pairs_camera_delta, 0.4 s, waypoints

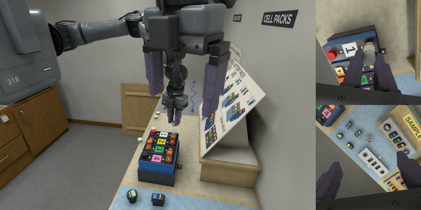R 36 -16 271, 5 86 50, 73 31 -61, 94. L 69 66 721, 1 89 46, 82 25 -52, 22. Base. Camera 563, -2 -89 -45

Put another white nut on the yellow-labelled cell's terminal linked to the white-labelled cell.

R: position x=+0 y=+0 z=+0 | L: position x=-5 y=+13 z=-19 rotation rx=-0.8 ry=-45.9 rz=-23.3 grip=-6 | base forward=+0 left=+0 turn_left=+0.0
